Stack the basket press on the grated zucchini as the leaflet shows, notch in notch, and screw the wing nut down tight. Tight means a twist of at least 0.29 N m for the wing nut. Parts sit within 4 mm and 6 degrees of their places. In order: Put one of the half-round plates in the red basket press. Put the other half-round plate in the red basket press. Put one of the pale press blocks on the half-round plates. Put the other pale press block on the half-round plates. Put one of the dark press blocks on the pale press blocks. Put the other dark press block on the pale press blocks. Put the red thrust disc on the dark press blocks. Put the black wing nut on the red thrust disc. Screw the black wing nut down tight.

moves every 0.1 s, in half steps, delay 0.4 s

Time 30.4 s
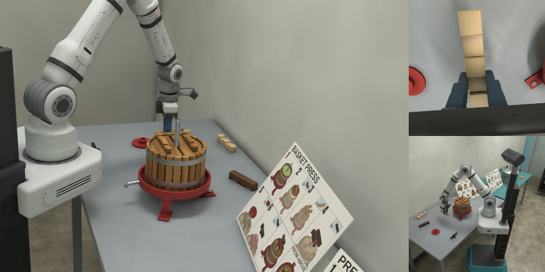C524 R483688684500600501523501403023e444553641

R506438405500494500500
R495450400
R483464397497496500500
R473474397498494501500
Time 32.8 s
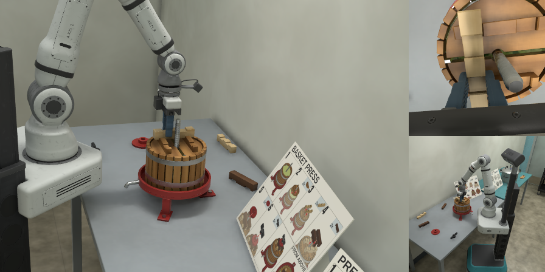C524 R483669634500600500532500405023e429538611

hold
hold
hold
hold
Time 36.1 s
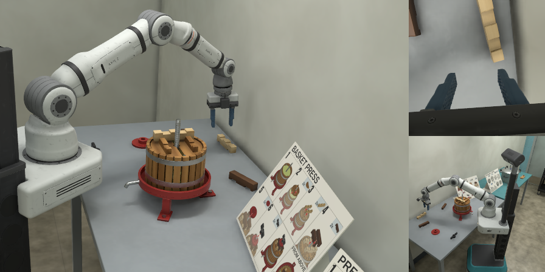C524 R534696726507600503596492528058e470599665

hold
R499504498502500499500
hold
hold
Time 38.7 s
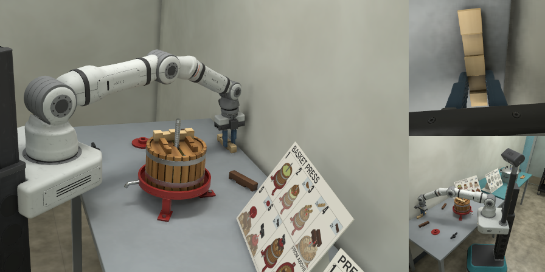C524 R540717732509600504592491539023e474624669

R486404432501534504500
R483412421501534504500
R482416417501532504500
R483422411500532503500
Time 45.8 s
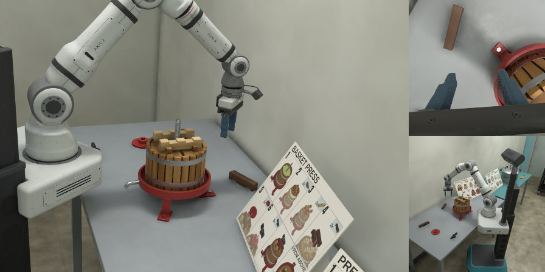C524 R535675655500600500454500411058e468564627

R509584506502526499500
R502558499502516499500
R499534498
hold
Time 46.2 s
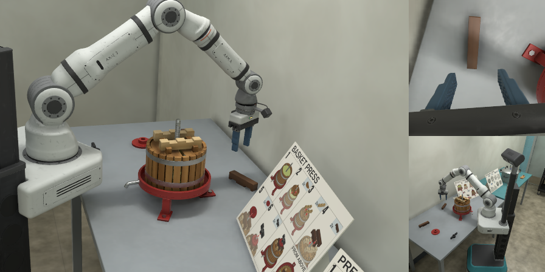C524 R546694664499600499432499426058e480580634

R499504498
hold
R500500500
R500502500500500500484
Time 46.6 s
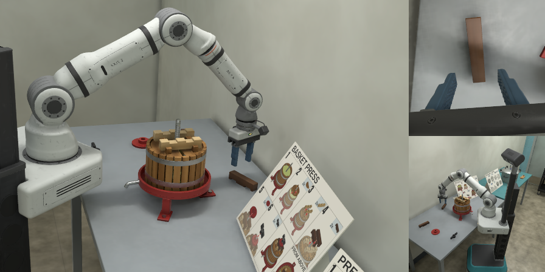C524 R546704664500600500426500433058e482585635

R498518501
R497538500
R496548501
R497548500
R497542500
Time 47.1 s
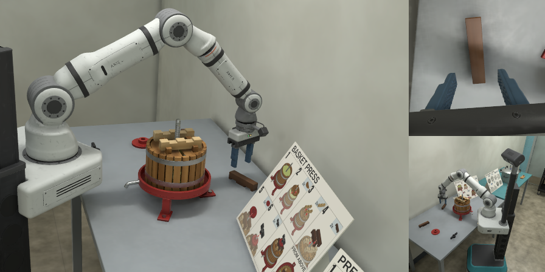C524 R546705664500600500426500433058e483586635

R499536498
R500520500
hold
hold
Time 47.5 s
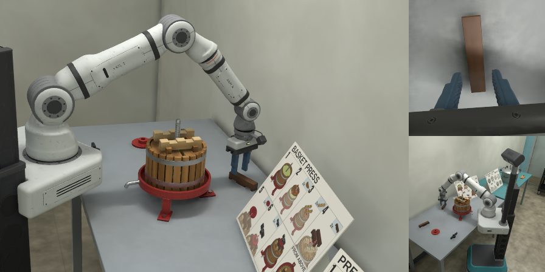C524 R546714664500600500426500433042e485592637

R500500500500500500460
R500500500500500500460
R500500500500500500460
hold
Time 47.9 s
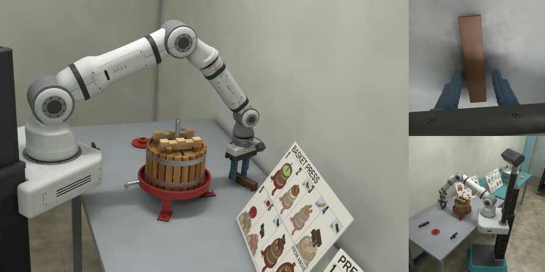C524 R546718664500600500426500433042e486593637

R500498500500500500467
hold
hold
hold
R499472498
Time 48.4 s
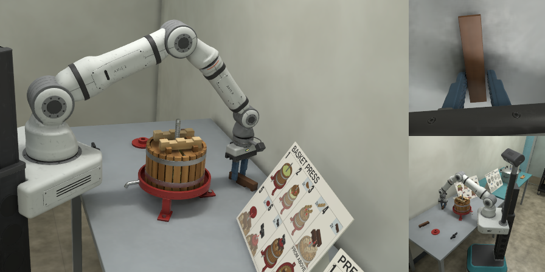C524 R546718664500600500426500433024e486594637

R497442495500502500500
R490412483500506500500
R478404466500510500500
R473402455500512500500
R467404450500514500500
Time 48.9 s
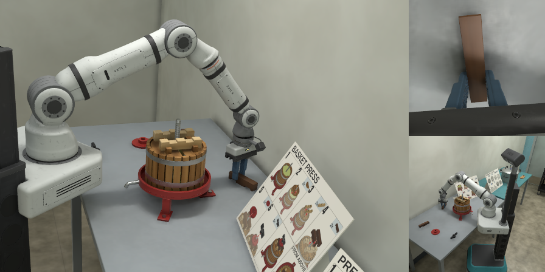C524 R546715664500600500426500433023e484589636

R466406448500514500500
R463408445498512501500
R459410446498512501500
R454412447498514501500
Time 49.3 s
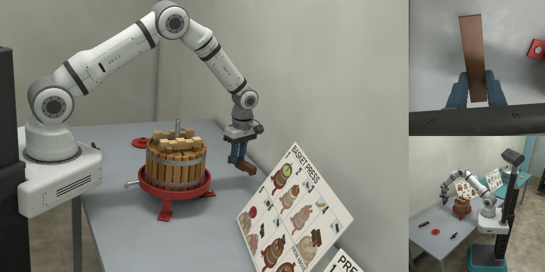C524 R541696657500600500421501439023e476573629

R447416450500514500500
R436420455501514502500
R423430461500514503500
R412440470498514501500
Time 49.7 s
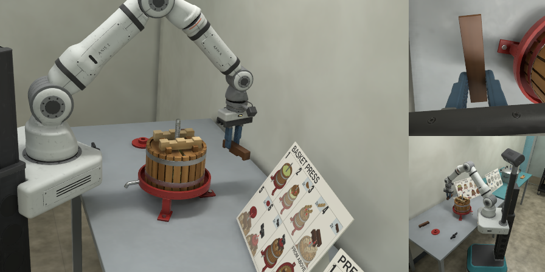C524 R534677646501600500416501446023e464558621

R401456482498514501500
R395468491500514500500
R402484494498512501500
R418496495500510503500
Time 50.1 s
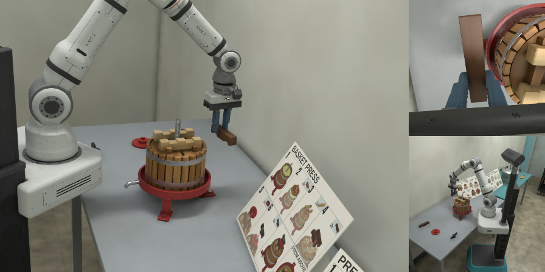C524 R520662637500600500411500455023e447545614

R450510499500508503500
R481516501
R498518501
R501514502
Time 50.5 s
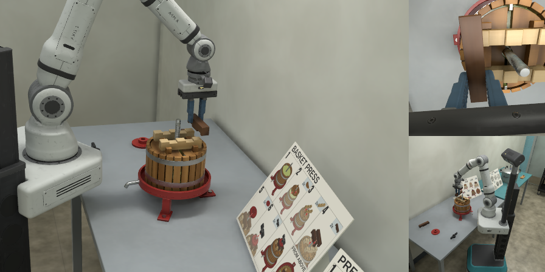C524 R500656635501600500407501463023e431538610

hold
R500502500
hold
hold
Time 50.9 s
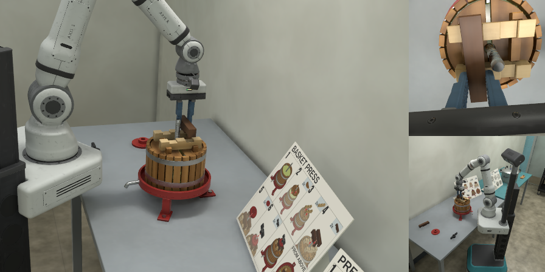C524 R496659635500600500406499466023e431539610

R499508498
R499518498500498497500
R499526498
R499524498500500500500
R500516500
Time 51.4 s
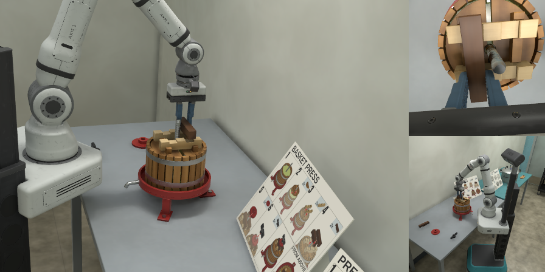C524 R496660635500600500406500466023e432539611

hold
hold
R500502500500500500511
hold
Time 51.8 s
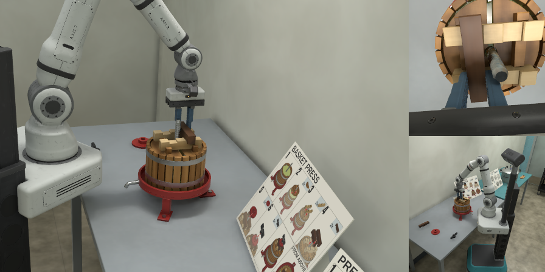C524 R495665635500600500406500465023e434540611

hold
hold
hold
hold
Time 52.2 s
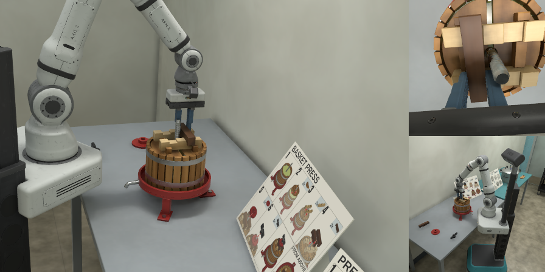C524 R495665635500600500406500465030e435540612

R501468502
R503440510500502500524
R500436544500504500500
R501458580500506500500
R502492606500506500500
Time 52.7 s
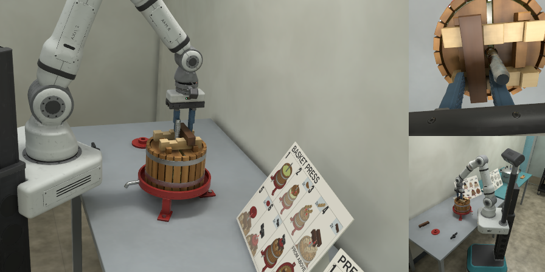C524 R496664635500600500406500465034e433539611

R503516614500506500500
R501534612500506500500
R503542611
R502548609500504500500
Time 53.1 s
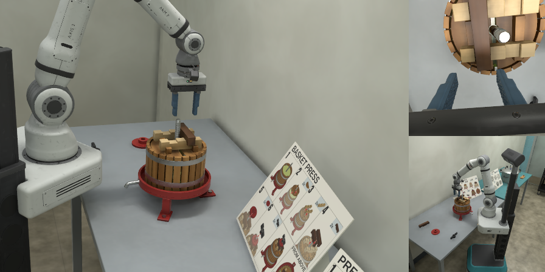C524 R496654649500600500405500469058e430539614

R501550608503506500500
R501550608503506500500
R504550608502504499500
R504552608502504499500
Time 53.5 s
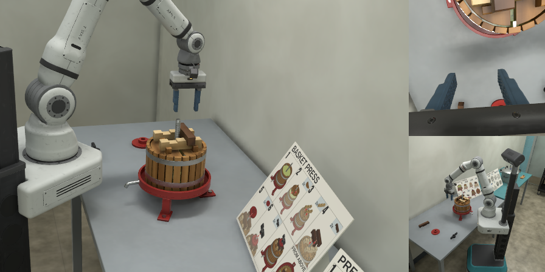C524 R496662672500600499404500472058e439545627

R502552606502504499500
R502552606500504500500
R504552608500504500500
R502552609503504500500
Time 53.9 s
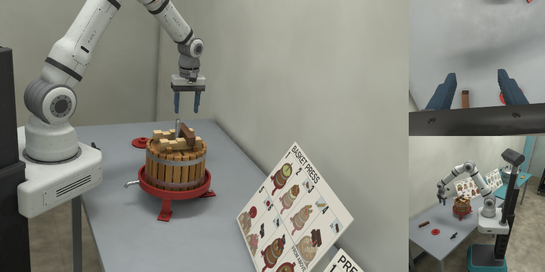C524 R496672694500600500403500475058e445554643

R502550606503506500500
R502550606
R502554606502504499500
R502556606502504499500
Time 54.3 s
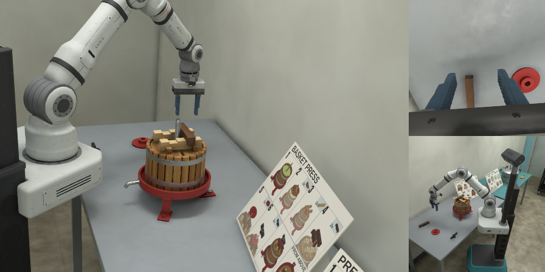C524 R496683716500600499402500478058e450568658

R502554602502506499500
R502552585
R503550562500504500500
R503540532
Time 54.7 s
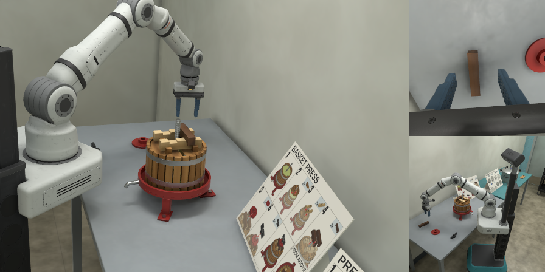C524 R496693737500600500402500482058e452585672

R503528510
hold
hold
R500500500
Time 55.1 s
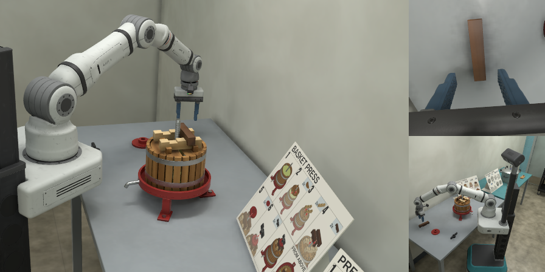C524 R497703751500600499401500484058e453603680

hold
R499502498502500499484
R496518498
R492536496500498500500
R493548497
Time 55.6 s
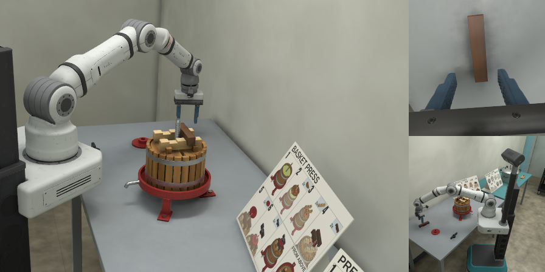C524 R497705751500600500401500484058e453604680

R494548499
R497542500
R497536500
R499522498
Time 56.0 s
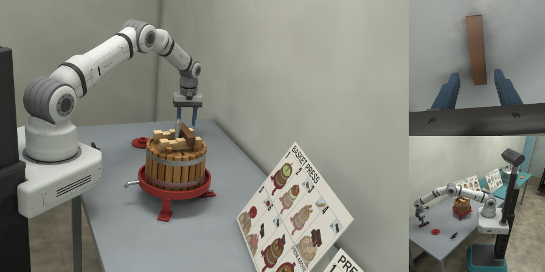C524 R496709750500600500401500484042e453606681

hold
hold
R500500500500500500460
R500500500500500500460
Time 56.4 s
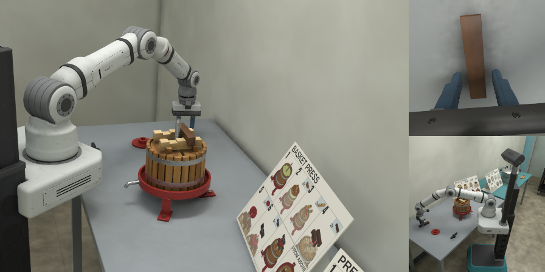C524 R495718750500600500401500484042e454611682

R500500500500500500460
R500500500500500500467
hold
hold
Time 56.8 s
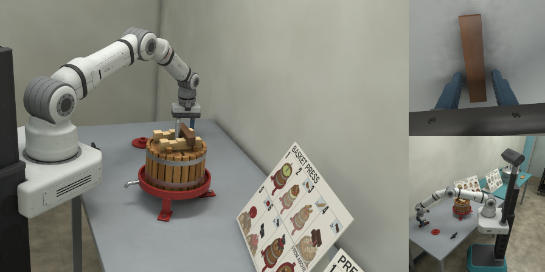C524 R495718750500600500401500484033e454611682

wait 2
R499468498
R499436496
R500404486500498500500
R498394470500496500500
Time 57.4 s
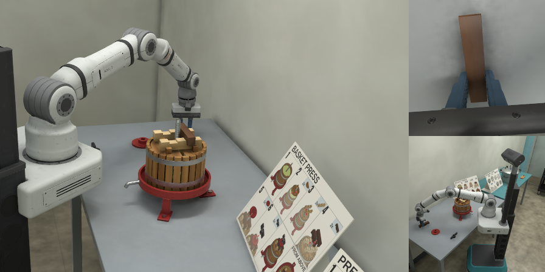C524 R495718750500600500401500484023e454611683

R495394452500496500500
R492402434500496500500
R490414421498496501500
R489422412498496501500
